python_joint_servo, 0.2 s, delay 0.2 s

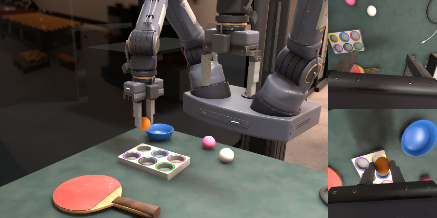R joints -23 48 0 84 -22 57 -54, 513 -32 96, 1 0 -100, -100 0 -1, 34. L joints -8 23 -1 82 -20 78 11, 493 232 248, 0 0 -100, 0 100 0, 110. Torso joints 490. Camera 1083 635 418, -66 -68 -31, -72 70 1
right.servo_j([-0.395, 0.841, -0.006, 1.459, -0.384, 0.998, -0.949])
right.gripper.move(0.034)
left.servo_j([-0.131, 0.404, -0.018, 1.434, -0.348, 1.359, 0.198])
left.gripper.move(0.110)
torso.move(0.490)

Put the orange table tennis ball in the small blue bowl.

right.servo_j([-0.412, 0.651, -0.026, 1.832, -0.419, 0.835, -0.872])
right.gripper.move(0.030)
left.servo_j([-0.131, 0.405, -0.019, 1.433, -0.348, 1.358, 0.198])
